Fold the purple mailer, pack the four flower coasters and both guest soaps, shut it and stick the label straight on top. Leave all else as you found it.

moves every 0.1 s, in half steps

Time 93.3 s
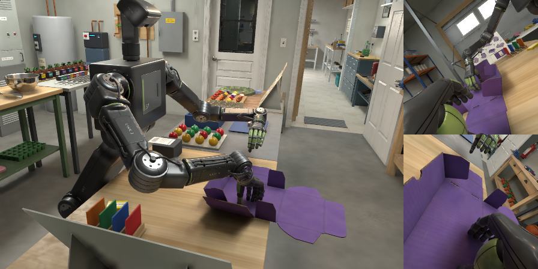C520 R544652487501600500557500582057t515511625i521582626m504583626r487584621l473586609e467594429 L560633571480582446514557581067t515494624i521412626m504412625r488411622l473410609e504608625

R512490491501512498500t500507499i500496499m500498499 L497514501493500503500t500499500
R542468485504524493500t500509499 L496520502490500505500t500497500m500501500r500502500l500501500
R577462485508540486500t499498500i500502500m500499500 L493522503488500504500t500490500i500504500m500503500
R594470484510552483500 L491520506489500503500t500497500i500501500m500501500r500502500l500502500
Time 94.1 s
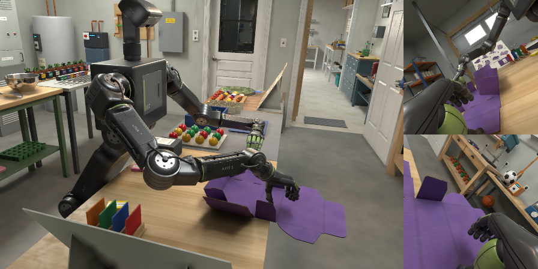C520 R576644481519598504592481535057t515511624i521583625m504583625r487584621l472586609e475596438 L558642573475572435509569572056t515488625i521417626m504416625r488415622l473417611e504610621

R589488484509550482500 L493522503489500503500l499498499
R567504489506540487500 L493516503492500502500l499498499
R535530493502522492500 L495506501496500502500l499497498
R509542496500510496500
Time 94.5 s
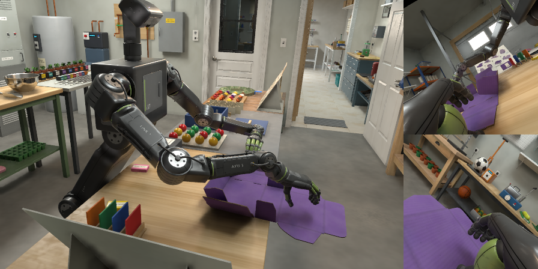C520 R591645479528596503596472507057t515511624i521583625m504583625r487584621l472586609e482600450 L558646574473567430508574567057t515489625i521417626m504417625r488416622l473418611e505611619

R500530496 Ll499496498
R498516499 Ll499496498
R498512499 Ll499496498
R498512499 Ll499497498
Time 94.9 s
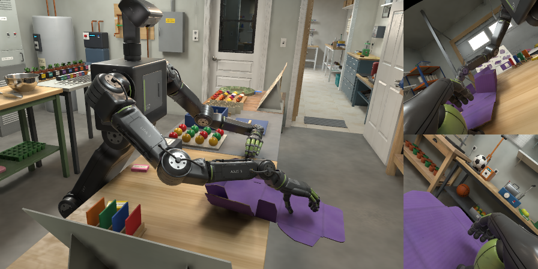C520 R591651479529596502596471506057t515511624i521583625m504583625r487584621l472586609e482602452 L558646574473567431508573568057t515489625i521417626m504417625r488416622l473418611e505611619

R498510499 Ll499497498
R496510500t500499500 Ll499497498
Ll499496498
Ll499496498
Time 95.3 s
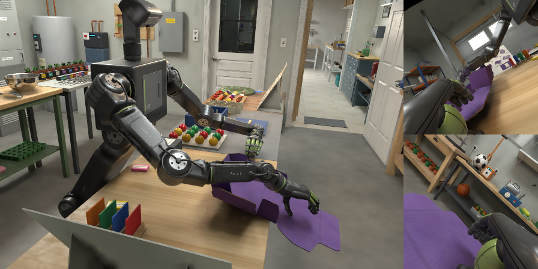C520 R591653479529596502596471506057t515511624i521583625m504583625r487584621l472586609e481603453 L558646574473567431508573568057t515489625i521417626m504417625r488416622l473418611e505611619

Ll499496498
R498498499
hold
hold
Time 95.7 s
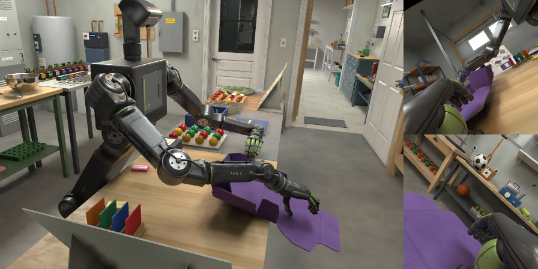C520 R591653479529596502596471506057t515511624i521583625m504583625r487584621l472586609e482603453 L558646574473567431508573568057t515489625i521417626m504417625r488416622l473418611e505611619

hold
Rt500499501
R497496498 L494496499
R495496497 L491494499
R495496497e501494494 Ll499497498
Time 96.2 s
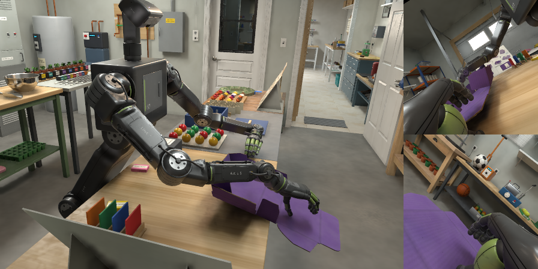C520 R591653479529596502596471506058t515510625i521583625m504583625r487584621l472586609e481603453 L557646574473567431508573568057t515489625i521417626m504417625r488416622l473418611e505611619

Rt499500500 Ll499497498
Ll499497498
Ll499496498
Rt500500499 L495498492l499496498
L488498477l499496498
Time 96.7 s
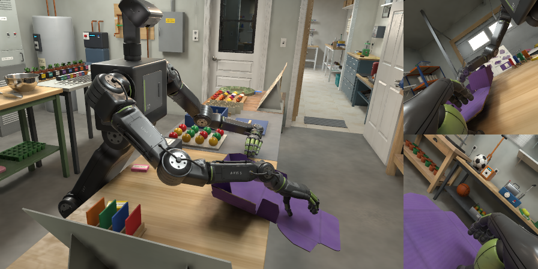C520 R591653479529596502596471506058t515510625i521583625m504583625r487584621l472586609e482602452 L557646573473567431508573568057t515489625i521417626m504417625r488416622l473418611e504611620

L483496462
L480496455
R496494500 L482498461
R496480500 L488498477e496504500
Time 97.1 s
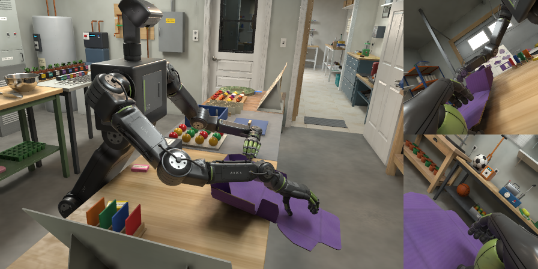C520 R591653479529596502596471506057t515511624i521583625m504583625r487584621l472586609e481602452 L553646565473567431508573568057t515489625i521417626m504417625r488416622l473418611e500615619

R496466500
R494450499500498500500
R482450503499492502500t500498500i500502500m500502500r500502500l500502500
R454466510497478505500
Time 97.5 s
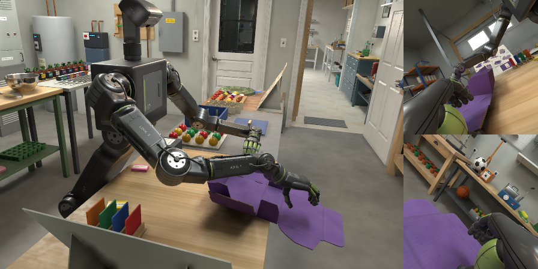C520 R589644479529596502595471508058t515510624i521583625m504583625r487584621l472586609e481600448 L553645564473567431508573568057t515489625i521417626m504417625r488416622l473418611e499615619

R431486517495468509500t500497500i500503500m500503500r500503500l500502500
R421498518494464510500l500501500
R420502520494462513500t500497500i500503500m500503500r500503500l500502500
R420504520494462513500
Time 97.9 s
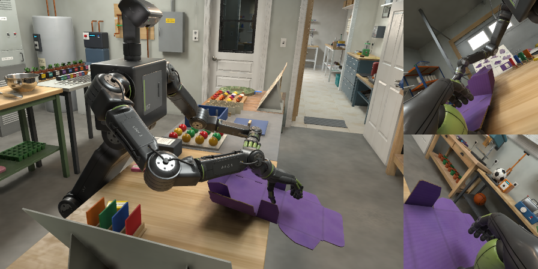C520 R574643483521598504592479533064t515508624i521586625m504586625r487587622l472589609e474598437 L553645564473567431508573568057t515489625i521417626m504417625r488416622l473418611e499615619

R420504520496462511500t500497500i500503500m500503500r500503500l500503499
R420504520496464511500e480480464
R423504519496464511500t500497500i500503500m500503500r500503500l500504499
R423504519496462511500
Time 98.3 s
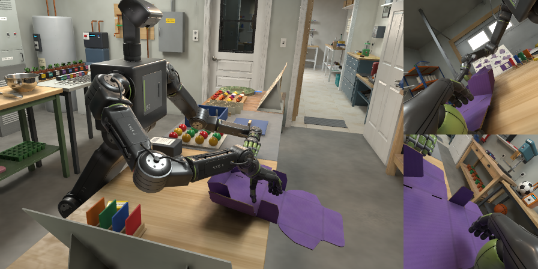C520 R557644487512599504581488558070t514505624i521589625m504589625r487590622l472592608e469594429 L553645564473567431508573568057t515489625i521417626m504417625r488416622l473418611e500615619

R422504521494462513500t501496500i500503500m500503500r500503500l500503499
R422502521493462512500
R426506518494466510500i500503500m500502500r500502500l500502499
R439518517497472510500
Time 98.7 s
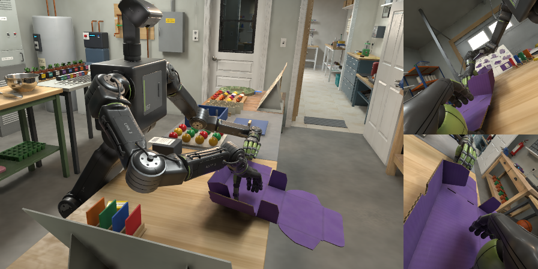C520 R540645492504600501563497578076t515501624i521592625m504592625r487593622l472594607e465592425 L553645564473567431508573568057t515489625i521417626m504417625r488416622l473418611e500615619

R456532511498480508500t500499500i500501500m500501500r500501500
R478546505
R492550502500496500500
R496530500500498500500
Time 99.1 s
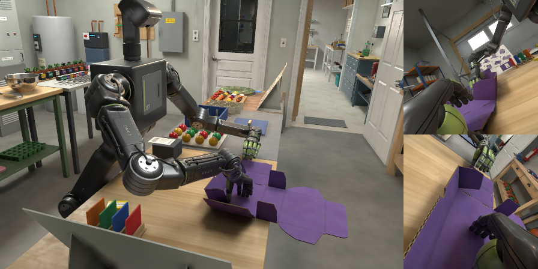C520 R535652494501600500555499583079t516499624i521593625m504592625r487594622l473592608e464595426 L553645564473567431508573568057t515489625i521417626m504417625r488416622l473418611e500615619

Rm500502501
Lt501500500
Rt499502501m501503502
Rt499503501
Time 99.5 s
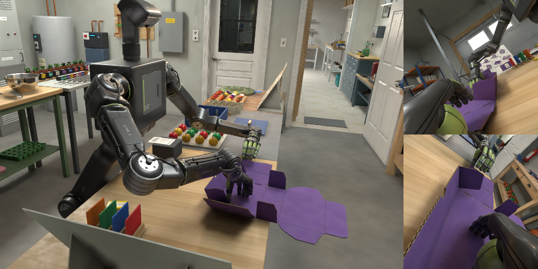C520 R535652494501600500555499584079t516499624i521593625m504591625r487594622l473592608e464595426 L553645564473567431508573568058t515490625i521417626m504417625r488416622l473418611e500615619

hold
Rt498503501m500504502 L501498498l499497498
L503500499l499497498
Rt498504500m500505501 Ll499497498
Rt498504500m500505501 Ll499496498
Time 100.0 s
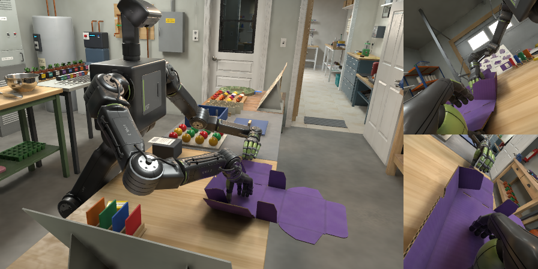C520 R535652494501600500555499583078t516499625i521593625m504592625r487594622l473592608e464595426 L553646565473567431508573568058t515490625i521417626m504417625r488416622l473418611e500615619

Rm500506501 Ll499496498
R493526496 L499496497l499496498
Rm501506502 L510480483503500499500l499496498
Rt497504500 L526456464504502498500t500501500i500498500m500498500r500498500l500499499
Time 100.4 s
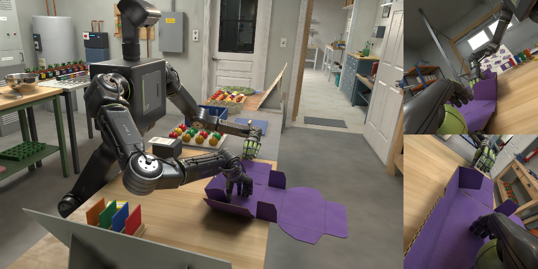C520 R535652494501600500555499583078t516499624i521593625m504592625r487594622l473593608e464595426 L554644563473567431508573568058t516490625i521417626m504417625r488416622l473418611e501615618

L528438449509502496500l499494498
L521432442518500494500t499502500i500497500m500497500r500497500l500498499
R493526496t497505501m500507502 L515434437521500492500t499503500i500497500m500497500r500497500l500495499
L511440432520500491500t499503500i500497500l499494499
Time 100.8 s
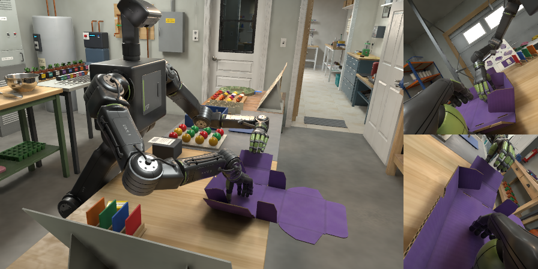C520 R535652494502600500555499583078t516499624i521593625m504592625r487594622l473593608e464595426 L559631552476576439512564576065t515494625i521414626m504414625r488413622l474418611e505612616

L504448428516498493500t499503499i500497500m500497500r500497500l499490497
Rt496505500m500508501 L496452425512498496500t499503499i500496500m500496500r500497500
L485458423t500503500i500496500m500496500r500496500l499493498
L477464425501500498500
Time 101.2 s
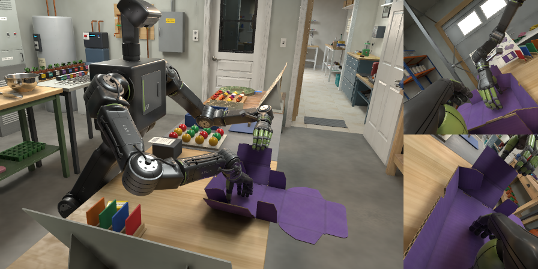C520 R535652493502600500555499583078t516500624i521593625m504593625r487594622l473593608e464595426 L558621536479582447513556581075t515500624i521410626m504410625r488410622l473410609e509611611

L472472422t500503500i500497500m500497500r500496500l499494498
L472482422t500501500m500497500
Rm500508501 L479490443e503504479
Lt500498501
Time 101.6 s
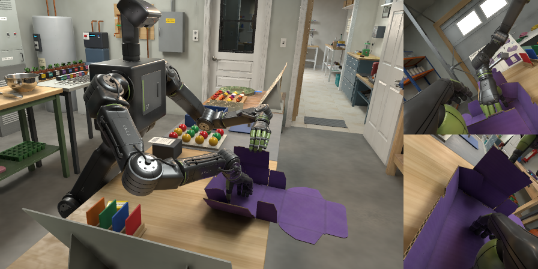C520 R535652493502600500555499583078t516501624i521593625m504593625r487594622l473593608e464595426 L552616521479582447514556582081t515503624i521407626m504406625r488406622l472405607e510612605

Lt500497501
L502500501
Rt495504500 Lt500496501
hold
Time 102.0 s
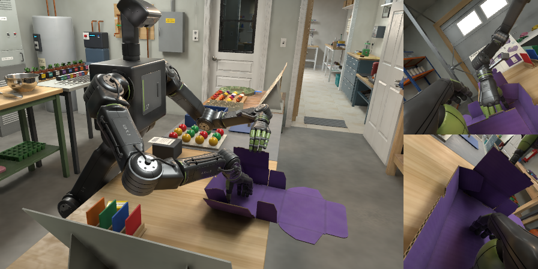C520 R535652493502600500555499583078t516500624i521593625m504593625r487594622l473593608e464595426 L552616521479582447514556581080t515502624i521407626m504406625r488406622l472405607e510612605

Lt500496500
L502502501
hold
Lt500497500
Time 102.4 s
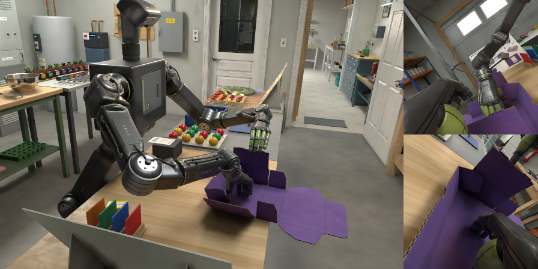C520 R535652493502600500555499583078t515500624i521593625m504593625r487594622l473593608e464595426 L552616521479582447514556581078t515500624i521407626m504406625r488406622l472405607e510612605

Rt495504501m500508501
hold
L504488505t500500501i500498500m500499500r500499500l500499500
L512454523t500501500
Rm500509501 L518428536503500499500t500499500i500500499m500501500r500501500l500501500
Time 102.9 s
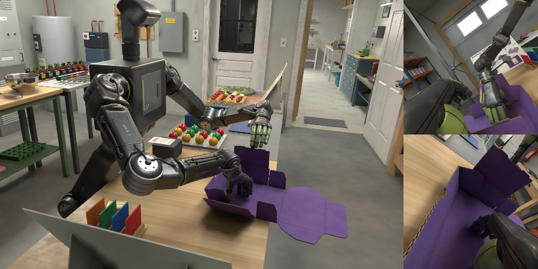C520 R535652493501600500555499583078t515501625i521593625m504593625r487594622l473593608e464595426 L553612523479582447514556581079t515500625i521405626m504406625r488405622l472405607e511611607

L523436535507502500500i500501500m500501500
L528464519514504497500t500501500i500504500m500505500r500504500l500504502
L532496501520506494500i500506500m500505500r500504500
Rt495504499m501509501 L535516488526508492500t500499500i500506500m500506500r500505500l500504501
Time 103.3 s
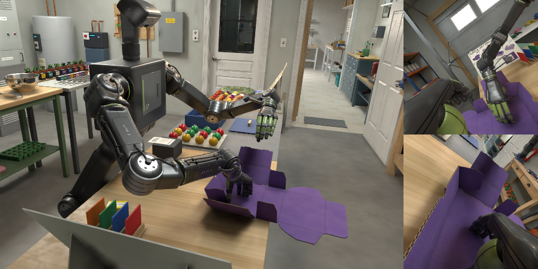C520 R535652493501600500555499583078t515501625i521593625m504593625r487594622l473593608e464595426 L559604528481587455517548586076t515501624i521409626m504410625r488409622l472410609e518603607

Rt495503499 L535524484528508492500t501486501m500501500r500504500l500501500
L535526484530508490500t500493500i500506500m500506500r500506500l500505500
L537526485530508490500t500490500i500511500m500511500r500511500l500505500
L537526485528508492500t500492499i500512500m500512500r500511500l500512500
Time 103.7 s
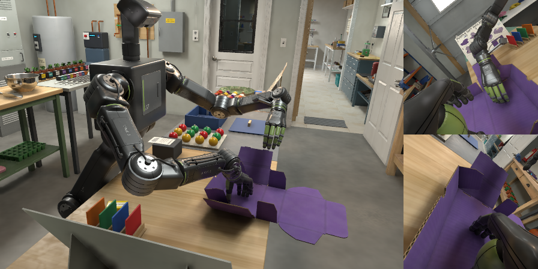C520 R535652493502600501555499583078t515500624i521593625m504593625r487594622l473594608e464595426 L567610525485596477526527593059t515491625i521417625m504416625r488416622l473415609e526594598

L534526486527508490500t500491500i500511500m500512500r500512500l500510500
Rm500509501 L531524488524506491500t500490500i500510500m500510500r500512500l500511500
Rt494503500 L525524489521506492500t500490500i500505500m500505500r500506500l500504500
L521528492518504494500t500491500i500505500m500505500r500505500l500505500
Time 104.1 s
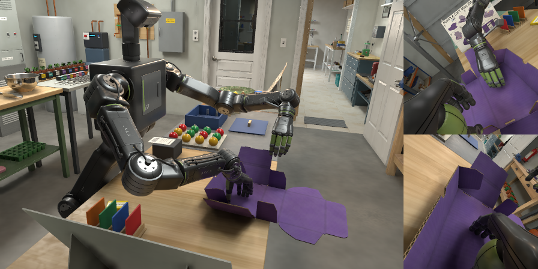C520 R535652493502600501555499583078t515500624i521593625m504593625r487594622l473594608e464595426 L573616523490599496532507595034t515480625i521430626m504430625r488430622l473428609e530586589

L516530493514504497500t500492498i500506499m500504499
L509530496509502496500t500499500i500502500m500501500l500501500
L505530499t500492498i500504499m500502499l500501500
L502532501t500502500i500498500m500500501
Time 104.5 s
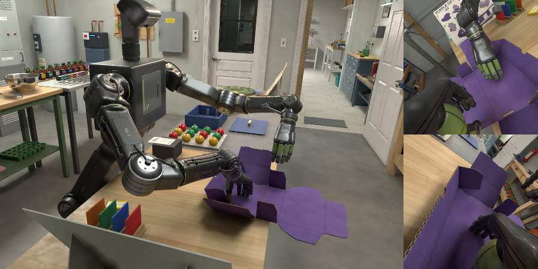C520 R535652493501600501555499583078t515500624i521593625m504593625r487594622l473594608e464595426 L576624522492600503533500594022t515471624i521435625m504433625r488432622l472430609e531585584

L500532500t500501500
Rt494503500 L500528500
Rt494503501 L500516500t500501501
Rm500510501 Lm500500499
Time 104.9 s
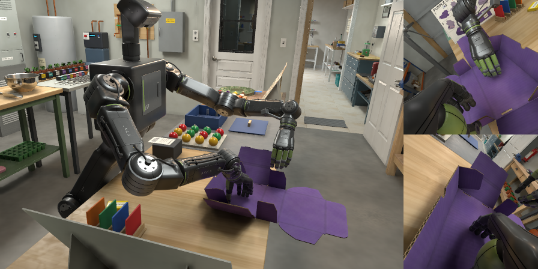C520 R535652493501600501555499583078t515501624i521593625m504593625r487594622l473594608e464595426 L576629522492600503533500594026t515474624i521432625m504433626r488432622l472430609e530587583

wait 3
Rt497501500i500499500m500504501
Rt499505500i500496500m500499500 L501498503
Rt500511501i500493501m500497500
Rt500512500m500497500
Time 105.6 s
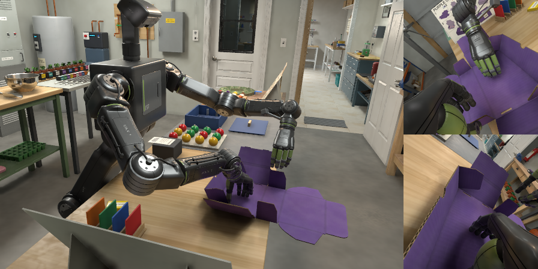C520 R535652494501600500555499583077t516500625i521590625m504592625r487594622l473594608e464595427 L576628523492600503533500594026t515474624i521432625m504433625r488432622l472430609e530587584

Rt500510501i500497501m500498501
Rt499507500i500499500m500499500
Rt499504500i500501500 Lt500497500i500501500m500502500r500503500l500502500
Rt499503500m500500501 L500514500t500494499m500501500l500503500
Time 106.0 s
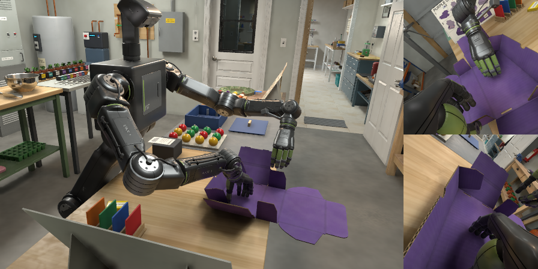C520 R535652494501600500555499584077t516499624i521591625m504592624r487594622l473594607e464595427 L576628523492600503533500594025t515473624i521433625m504433625r488433622l472431609e530587584

Rm500500501 L498536499t500499500i500500501l500502500
L498550499t500496500i500504500m500504500r500504500l500505500
Rt499503501i500502500 L500550500
L500534500i500506500m500504500
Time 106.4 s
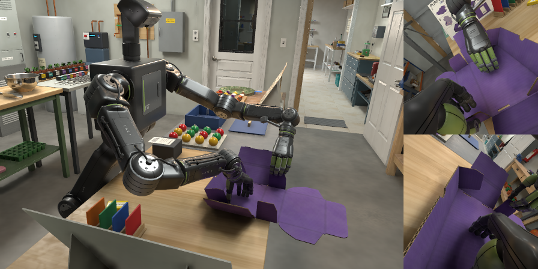C520 R535652494501600501555499584077t516499624i521590626m504592625r487594622l473594607e464595426 L576638522492600503533500594017t515469624i521436625m504437625r488437622l472436609e529590582

Rt499502501 Lt500494498i500503499m500501499
Rt499502500m500501501 Lt500499500i500501500m499500500
Lt500494498i500503499m500501500r500505500l500504500
Rt499504500i500501500m500500501 Lt500503501i500499501m500499501r500502500l500502500
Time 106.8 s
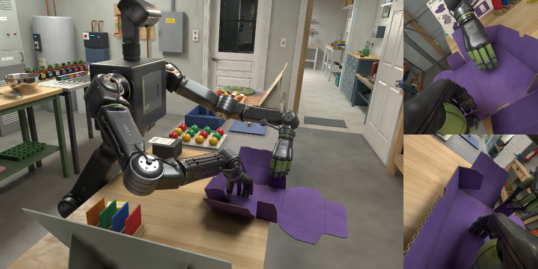C520 R535652494501600500555499584077t516499624i521590626m504592625r487594622l473594607e464595427 L576639522492600503533500594012t515465624i521439625m504438625r488439622l472438609e528590581

Rt499503500 Lt500498501i500504501m500504501r500506499l500506500
Ri500502500 Lr500506499l500506500
Rm500501501 Lt500496501i500506500m500505500
Rt499502501 Lt500495500i500507500m500506500r500505500l501505500
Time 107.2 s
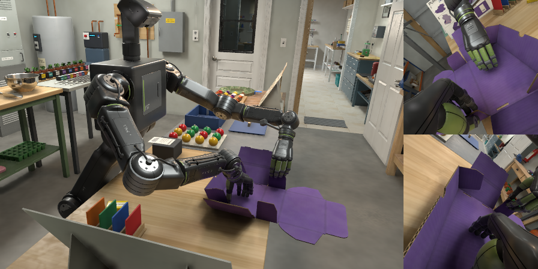C520 R535652494501600501555499584077t516499624i521590626m504592625r487594622l473594607e464595426 L576639522492600503533500594006t515464625i521443626m504442626r488446621l472444609e528590581

Lt500494500i500507500m500506500
L500500500t500499499m500506500r500499500
Rt499502500 Lt501489496i500507497m500502498r500502499l500504500
Rt499504500i500501500 Lt502475490i499511495m500504497r500503498
